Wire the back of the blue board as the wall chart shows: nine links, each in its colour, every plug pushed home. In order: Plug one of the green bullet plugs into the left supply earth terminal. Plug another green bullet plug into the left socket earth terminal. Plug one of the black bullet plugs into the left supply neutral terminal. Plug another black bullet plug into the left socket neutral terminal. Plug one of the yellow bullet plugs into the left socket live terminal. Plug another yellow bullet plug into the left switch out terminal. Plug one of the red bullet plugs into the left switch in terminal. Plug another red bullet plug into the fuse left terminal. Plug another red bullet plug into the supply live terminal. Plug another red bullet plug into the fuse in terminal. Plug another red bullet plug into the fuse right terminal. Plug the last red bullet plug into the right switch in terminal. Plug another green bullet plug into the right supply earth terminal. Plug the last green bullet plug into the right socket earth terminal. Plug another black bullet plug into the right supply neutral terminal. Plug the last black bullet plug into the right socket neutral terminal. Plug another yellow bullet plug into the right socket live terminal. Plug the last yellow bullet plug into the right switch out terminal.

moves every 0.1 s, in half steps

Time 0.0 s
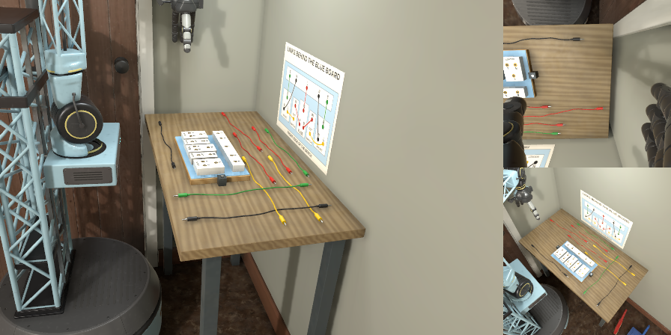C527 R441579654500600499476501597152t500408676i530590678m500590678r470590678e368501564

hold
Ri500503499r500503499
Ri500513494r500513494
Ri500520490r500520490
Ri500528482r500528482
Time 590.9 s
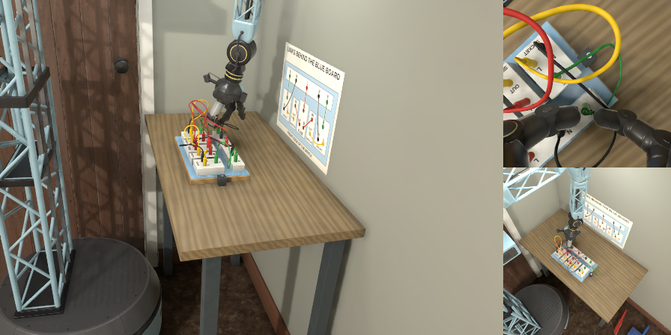C527 R478637600476596512545500589015t500480658i530621660m500518660r470622660e493455580

Rt500502500i500503497m500499501r500503497
R498502499t500505500m500495500
hold
R500500497t500504500m500495500
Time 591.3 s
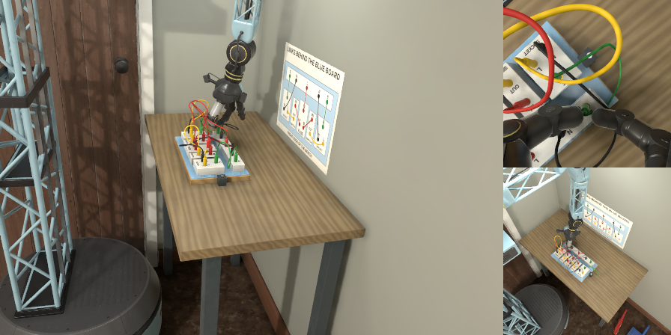C527 R478637600476596512545500589008t500484658i530620661m500515661r470621660e493455580

R500500497t500504500m500495500
Rt500504500m500499500
Rt500504499
R500502500t500501499m500495498
R500506500t500502498i500502498m500492496r500501499
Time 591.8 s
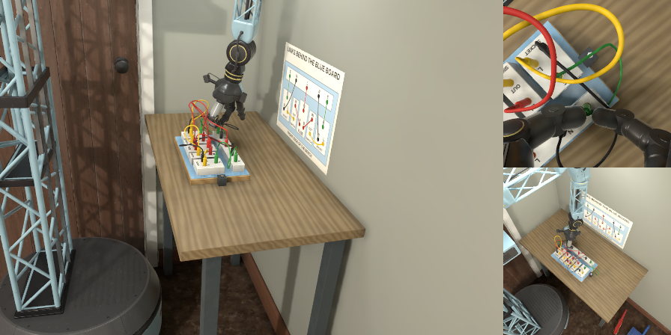C527 R478637599476596512545500589006t500487658i530620661m500516661r470621660e493455579

R500508500i500500499r500499500
R500508500i500499500r500499501
hold
R500506500t500501500i500502498r500502498
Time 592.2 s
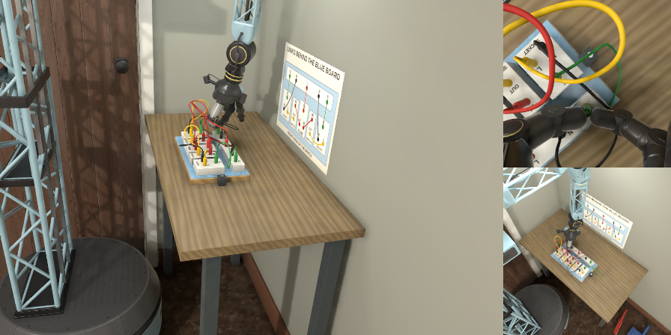C527 R478638599476596512545500589003t500487656i530615665m500513660r470618663e493455579

Rr500501499
R500506500
Ri500505496r500497502
hold
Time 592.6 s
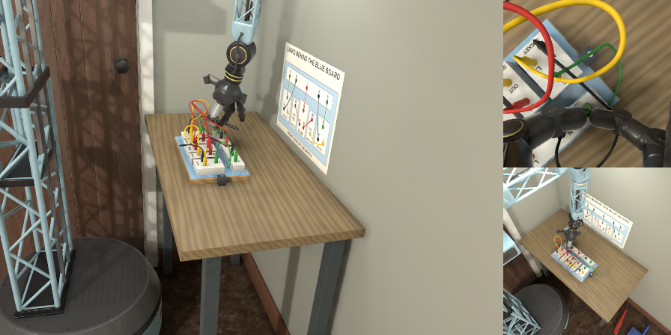C527 R478638599477596512545500589002t500487656i530613667m500512659r470618662e493456579

Rr500496503
Ri500504497r500497502
Ri500504497
Rr500500499
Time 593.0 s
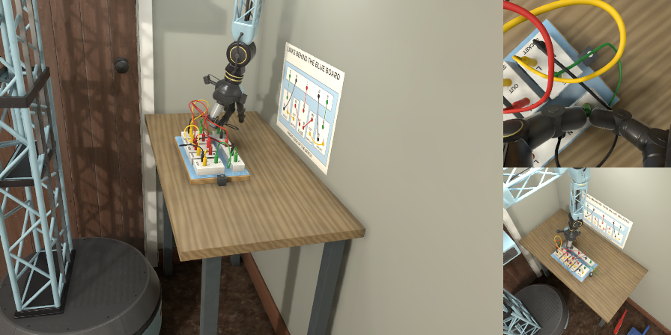C527 R478638599477596512545500589002t500487656i530616664m500512659r470613666e493456579

Ri500503497r500502499
R497506500r500503498
R497508500
Ri500504497
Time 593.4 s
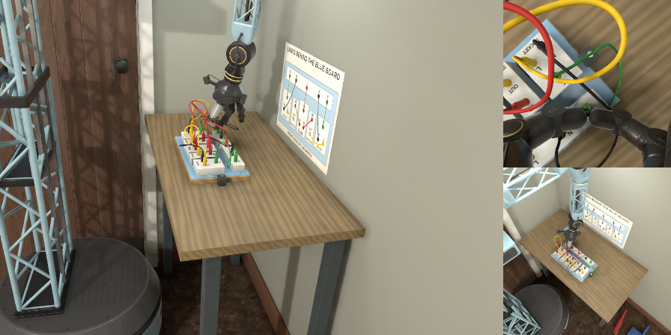C527 R478639599477597512545500589002t500487656i530615665m500512659r470616664e493456579

R500508500
hold
Rm500495499
Rt500502500r500499501
Ri500499501m500494498r500498501
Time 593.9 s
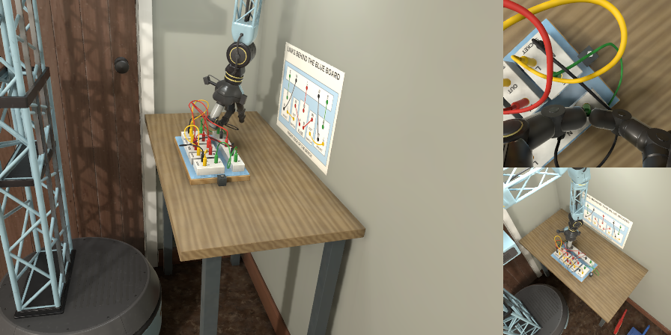C527 R478639599477596512545500589002t500487656i530620662m500512659r470615665e493456579

Rt500503499m500493497r500498502
R497508500i500498501m500492497r500497502
R497510500i500498501
Rt500504499i500499501m500491497r500499500
Rt500504499i500495504r500498501
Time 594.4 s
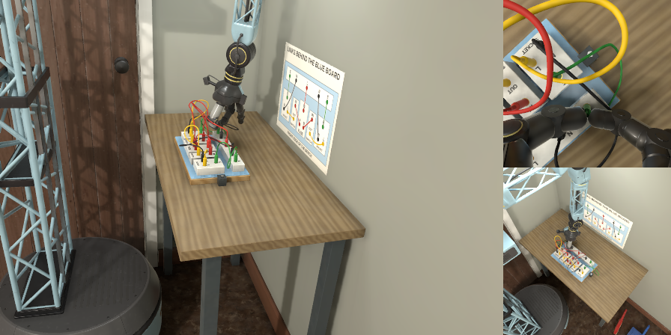C527 R478639599477597512545500589001t500487656i530617663m500511658r470612667e493456579

Ri500494504m500490496r500498502
Rt500505498i500498502r500497502
Rr500497502
R500508500t500500499i500505497m500496498r500502498
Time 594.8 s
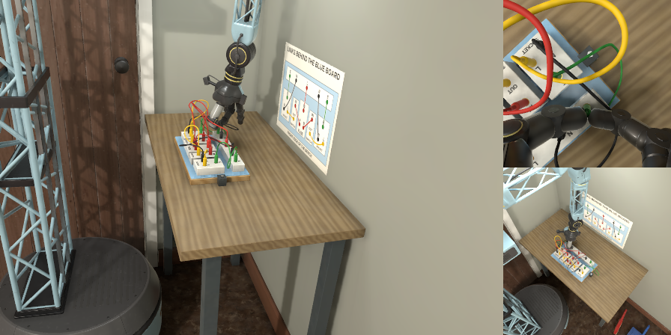C527 R478639599477597512545500589001t500487655i530614666m500511658r470609669e493456579

R500506500t500490502i500507494m500507501r500510492
Rt500484502i500507494m500516502r500515489
R498500499t500483503i500509492m500517502
R503480500t500489502r500507494
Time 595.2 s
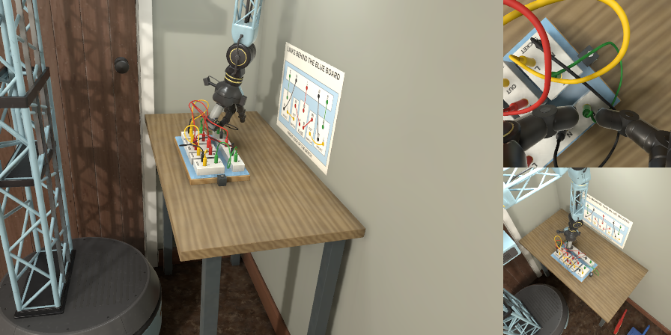C527 R478640599476596512545500589019t500478657i530618663m500520659r470621660e493457579

R507458500i500505496m500505501
R514432498499504494500i500504496m500501500r500501499
R517412498497506490500t500499500i500502498r500505496
R518400499496510485500r500505496
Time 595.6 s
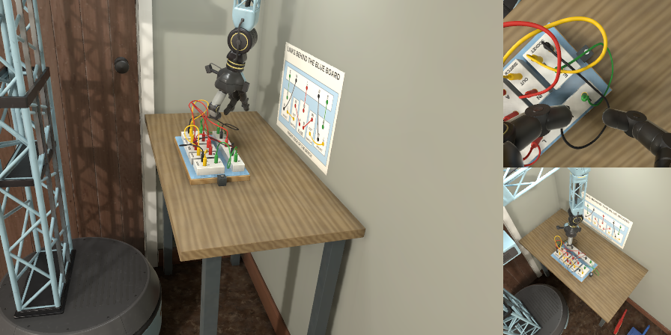C527 R481626599481597512547499588035t500470658i530624657m500528660r470622659e490443579

R516404502496516479500r500502498
R511422506491524468500
R505442506487530460500r500500499
R500452513484532458500e475460536
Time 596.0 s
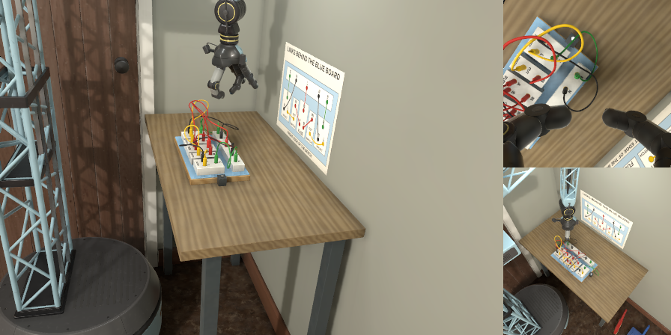C527 R484608600504600507561492579035t500470658i530625657m500528660r470622659e484424579

R500458517478534459500r500504496e476476562
R500464517473536462500e478492583
R498468519471536466500r500505496e481506588
R500472520469530474500r500505496e471504601
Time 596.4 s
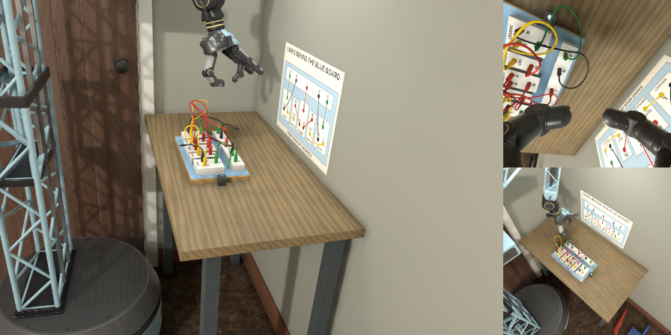C527 R485600603531594486576484563035t500470658i530625657m500528660r470622659e479421593

R500474520468526486500e459498612
R500474523472522497500r500501499e463492582
R501472526480520507500e477488538
R503476520486516512500e490488510
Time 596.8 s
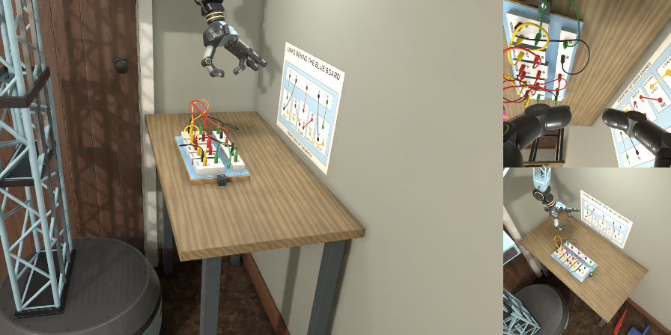C527 R485593607530588463586492551035t500470658i530625657m500528660r470624658e473419607

R502484514492510514500e497492498
R500492510497504510500
R500498507499502504500
R502500501
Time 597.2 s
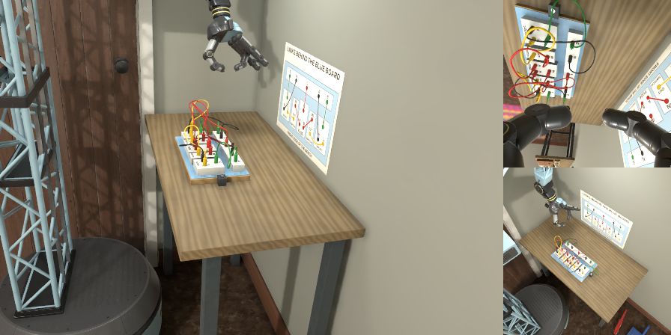C527 R485591609522588459588500547035t500470658i530625657m500528660r470624658e472417607

hold
hold
hold
hold
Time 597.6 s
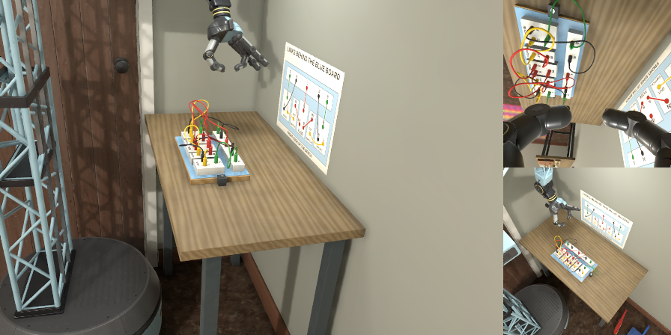C527 R485591609522588459588500547035t500470658i530625657m500528660r470624658e472418607

hold
hold
hold
hold
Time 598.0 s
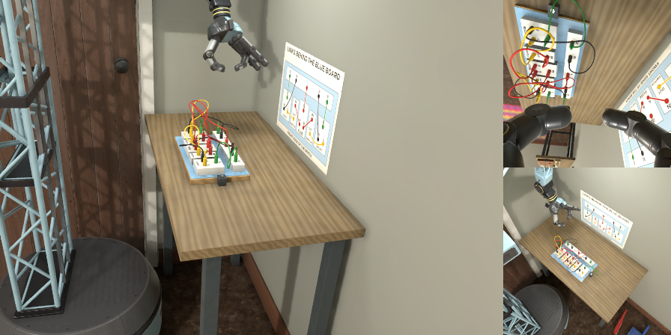C527 R485591609522588459588500547035t500470658i530625657m500528660r470624658e472418607

done
